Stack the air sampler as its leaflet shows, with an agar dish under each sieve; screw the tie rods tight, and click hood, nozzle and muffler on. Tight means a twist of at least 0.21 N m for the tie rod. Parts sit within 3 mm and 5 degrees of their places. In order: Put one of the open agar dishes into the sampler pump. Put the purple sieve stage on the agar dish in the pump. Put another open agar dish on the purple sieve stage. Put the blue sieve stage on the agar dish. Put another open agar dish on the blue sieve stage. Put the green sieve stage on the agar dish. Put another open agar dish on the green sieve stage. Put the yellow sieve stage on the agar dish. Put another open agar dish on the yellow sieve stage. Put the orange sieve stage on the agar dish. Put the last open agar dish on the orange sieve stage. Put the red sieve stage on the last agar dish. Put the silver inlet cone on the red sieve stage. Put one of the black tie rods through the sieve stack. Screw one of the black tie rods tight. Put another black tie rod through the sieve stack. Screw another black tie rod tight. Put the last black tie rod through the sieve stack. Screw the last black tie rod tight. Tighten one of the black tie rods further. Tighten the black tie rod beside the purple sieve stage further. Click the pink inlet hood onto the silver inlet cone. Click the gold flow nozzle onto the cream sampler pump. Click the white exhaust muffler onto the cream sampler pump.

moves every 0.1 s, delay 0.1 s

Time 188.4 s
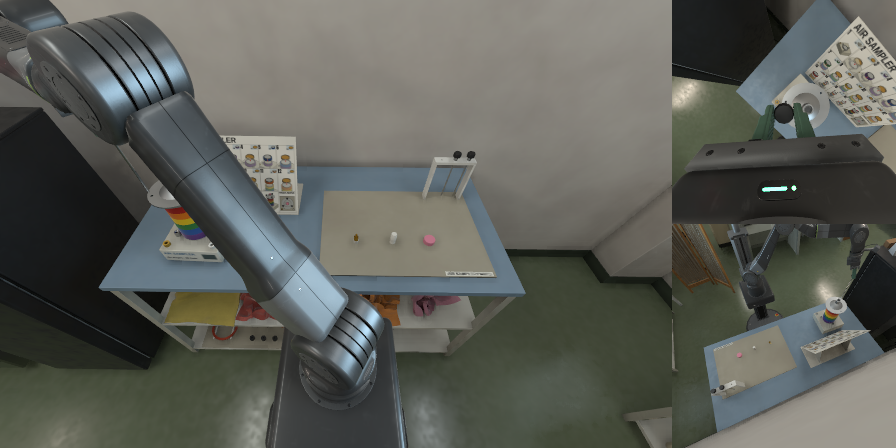C549 R360588399475594523566500575027e444529323 E501549

R501504499
R501504499
R502505499
R502505499
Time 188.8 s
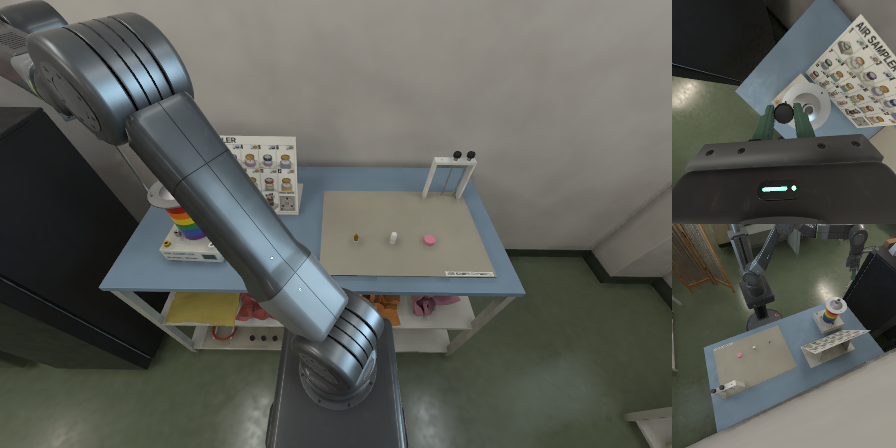C549 R360590399475594523566500575027e444529323 E501549

R501503499
R501501499
hold
hold
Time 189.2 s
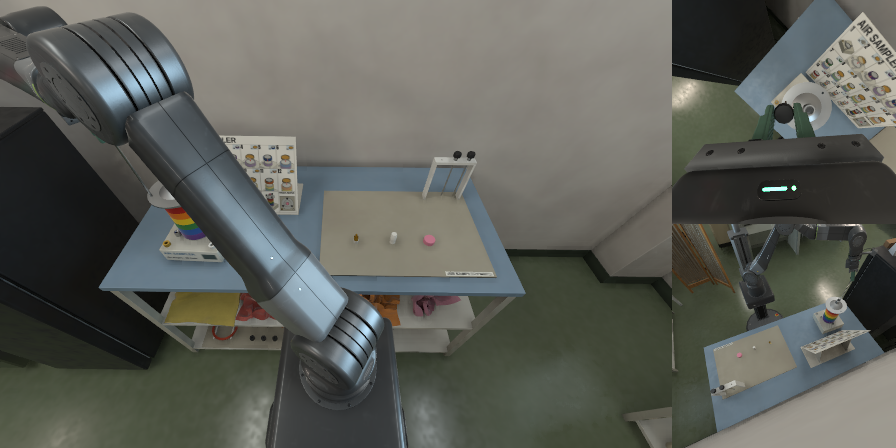C549 R360592399475594523566500575027e444529323 E501549

hold
hold
R502499499
R503499499
R503499499
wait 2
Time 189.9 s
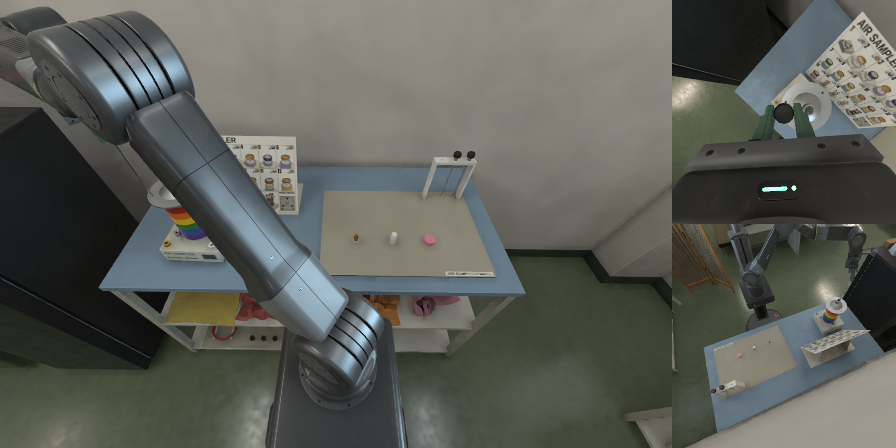C549 R361592399474594523566500575027e444529323 E501549

R502510499
R502522499
R502535499
R501543499
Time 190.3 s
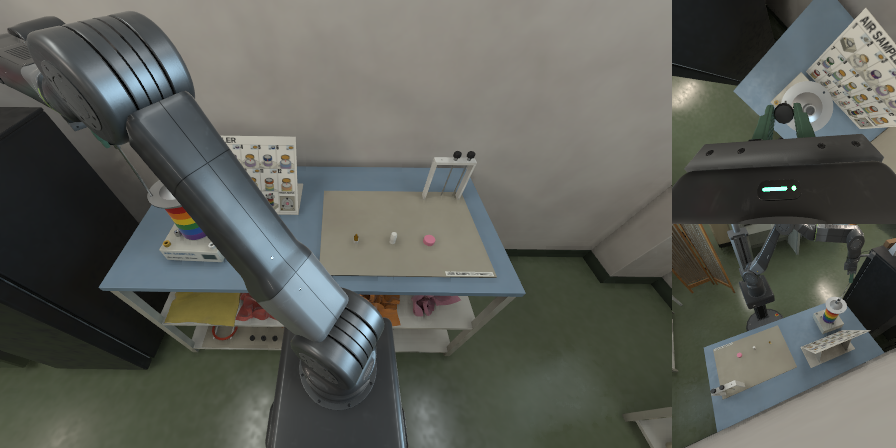C549 R361597399474594523566500575027e444529323 E501549

R501548499
R501548499
R502546499
R502541499
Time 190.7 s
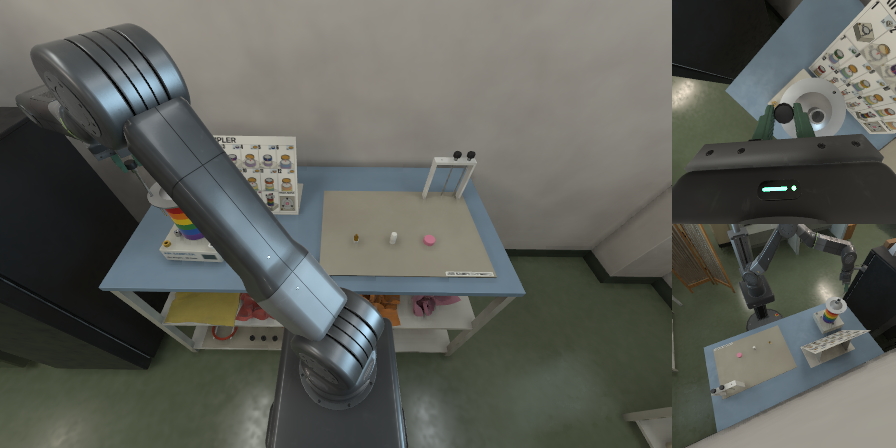C549 R361617399475594523566500575027e441532325 E501549

R502531499
R502521499
R502513499
R501509499
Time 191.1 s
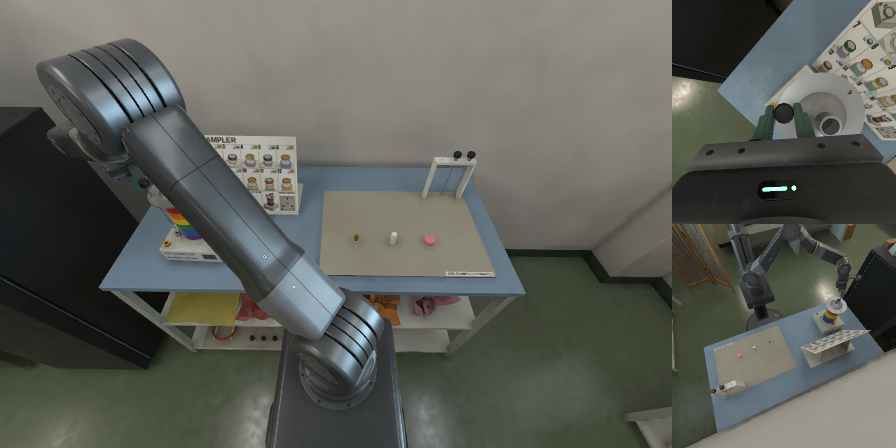C549 R361631398474594523566500575027e437536328 E501549

R501507499
R501506499
R501503499
hold
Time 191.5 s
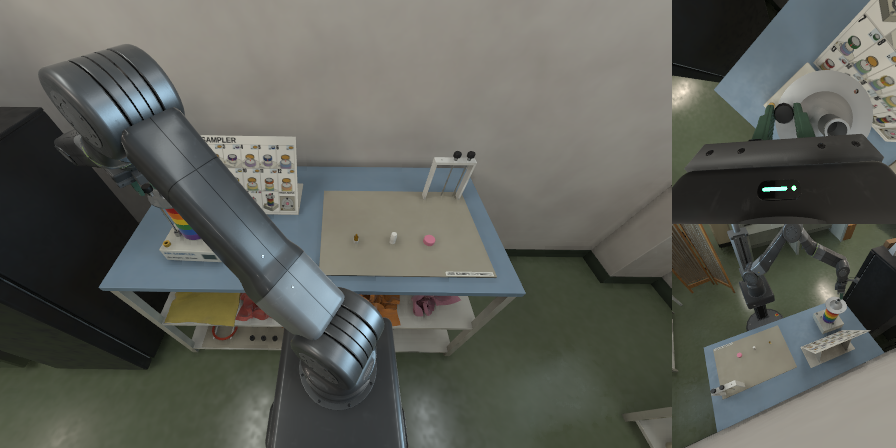C549 R361635398474594522566500575027e436537328 E501549

hold
R502499499501500500515
R502499499501500500512
R501499500
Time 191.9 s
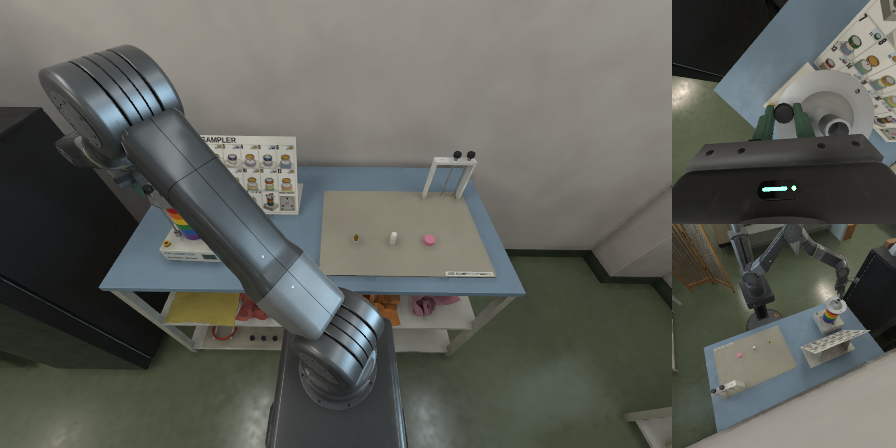C549 R361636398474594523566500575027e436538328 E501549

hold
R501499499501497499500
R501499499503480493500
R501499499506461488500
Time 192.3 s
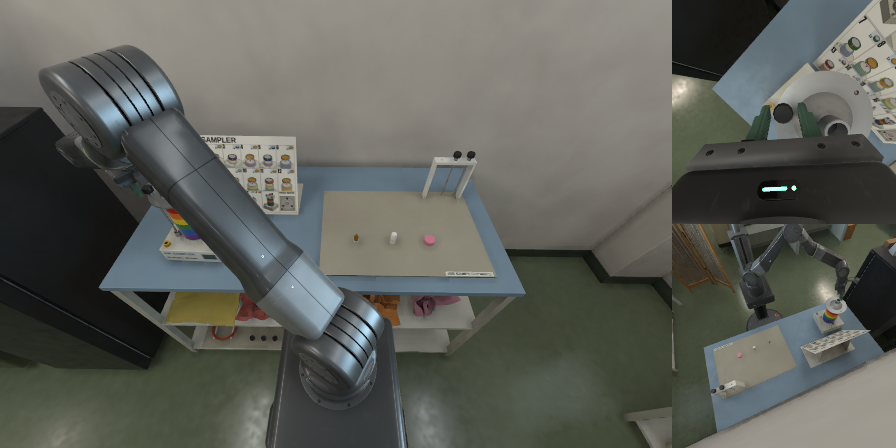C549 R361636398475594522562498578039e436538328 E501549

R501500499508452486500
R501500499508450486500
R501499499507449487500
R501499499506449487500
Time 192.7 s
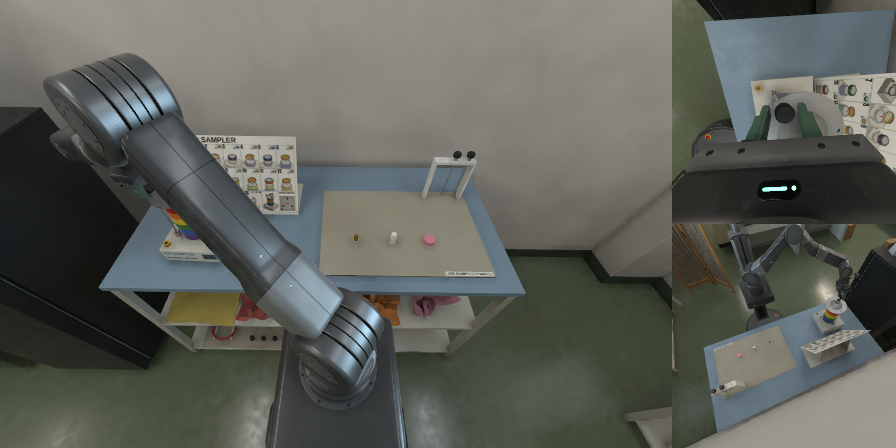C549 R361636398481597517495482598039e434540330 E501549

R502499499505449488500
R501499499504449489500
R501499499503449490500
R501500499502449490500
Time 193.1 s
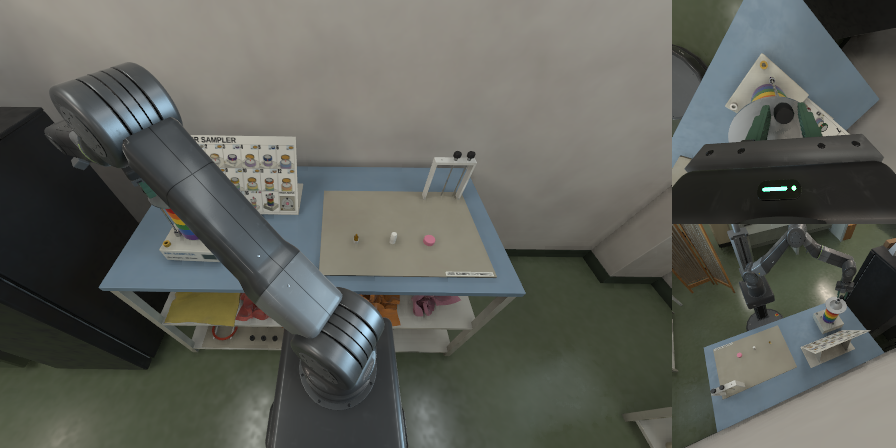C549 R361636398487599511426483565039e432543332 E501549

R501499499502448491500
R501499499501448492500
R502499498500448493500
R501499499499448494500
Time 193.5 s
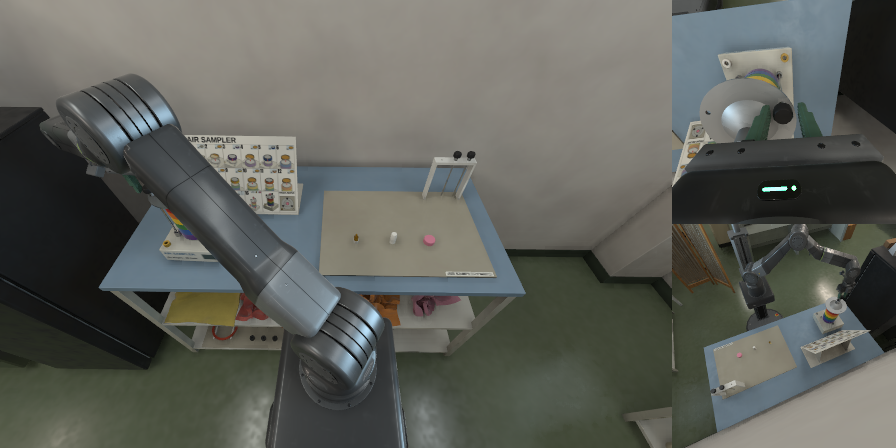C549 R361636398494600506400494494039e429547334 E501549

R501499499498447494500
R501500499497451495500
R501499499498469497500
hold
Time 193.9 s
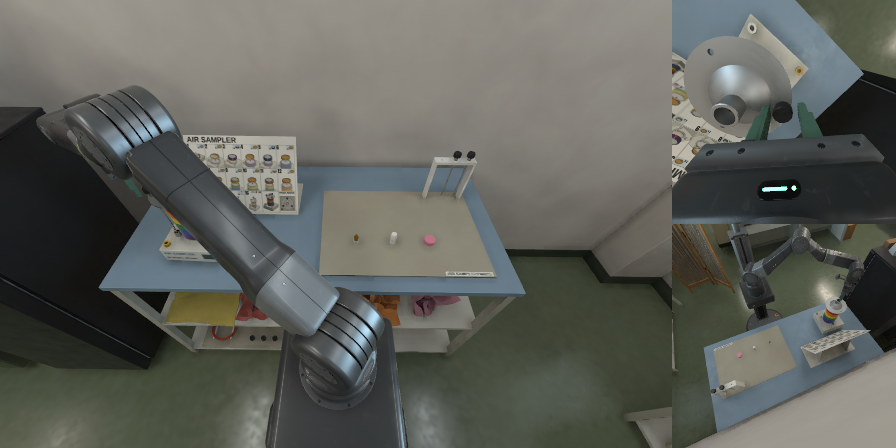C549 R361636398500600500429500430039e426552336 E501549

hold
hold
R501499498500502500485
R501499499500507500500
R501499499500526501500
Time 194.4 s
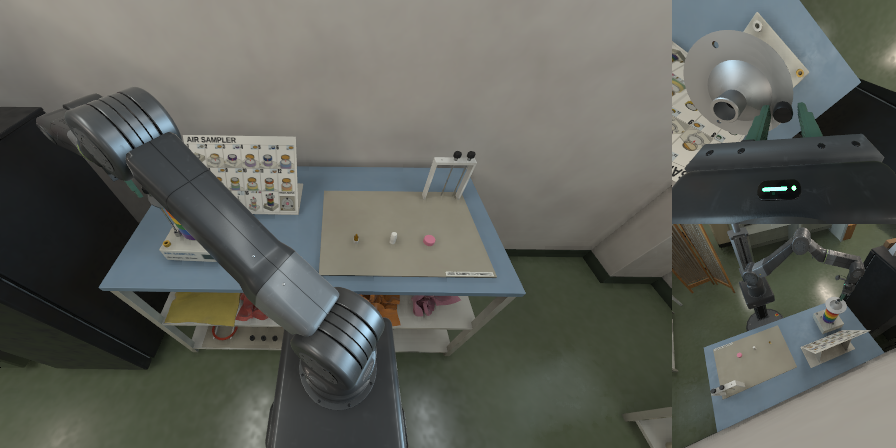C549 R361636398500600500431500428039e426552336 E501549

R502499499500546500500
R503499499500555500500
R503499499500557500500
R503499499500557500500
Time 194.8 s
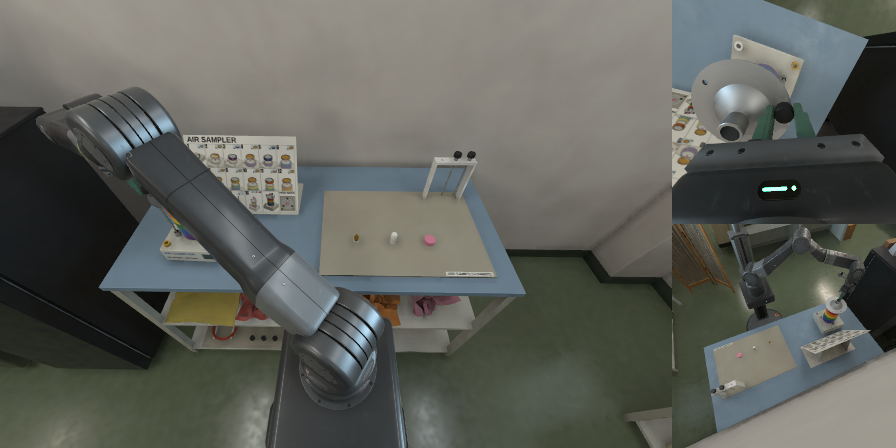C549 R361636398500600500403500476027e426552336 E501549

R503499499500557500500
R503499499500558499500
R503499499500558499500
R503499499500557500500
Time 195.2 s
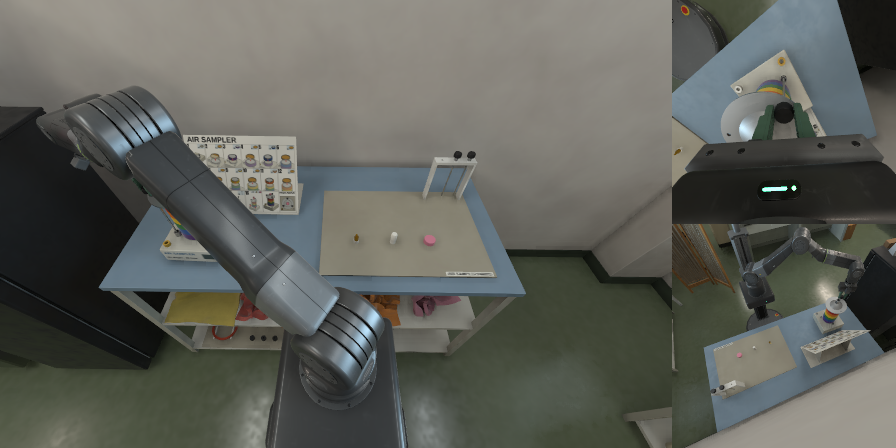C549 R361636398500600500418500557027e427552336 E501549

R503499499500557500500
R503499499500557500500
R502499499500557500500
R502499499499557500500
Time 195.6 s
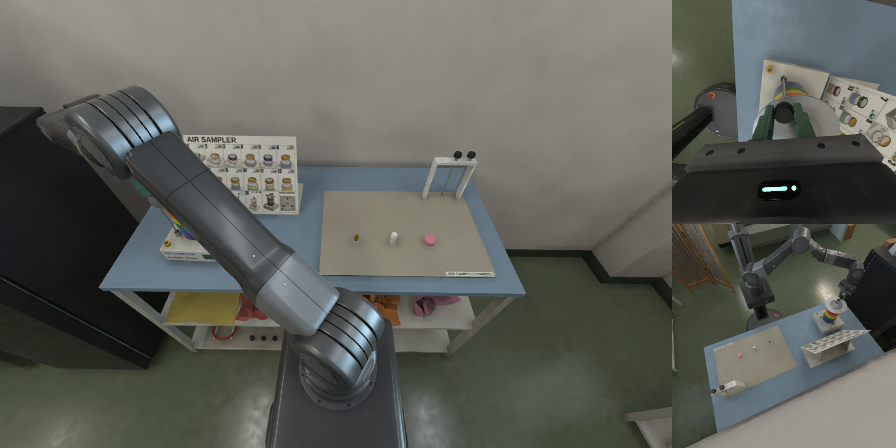C549 R361636398499600500487500599027e427552336 E501549

R503499499499557500500
R503499499500558500500
R503499499500558499500
R503499500500557499500
